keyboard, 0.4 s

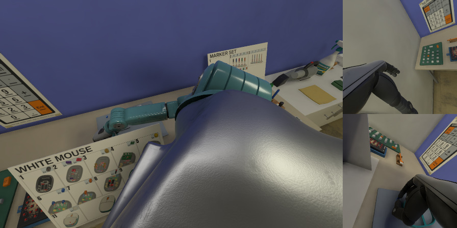R -311 614 290, -1 99 -12, -99 0 11, 2, tips 17 34 107, 18 57 108, 7 44 65. L -502 215 -375, 0 100 0, 93 0 -36, 96, tips 15 12 123, 21 -106 124, 4 -106 125. Base. Head -69 51. Camera 1455, 0 78 63, 100 0 0

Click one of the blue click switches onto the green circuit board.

R> d36 r24 w31 e3 x2 middle 0 1 0
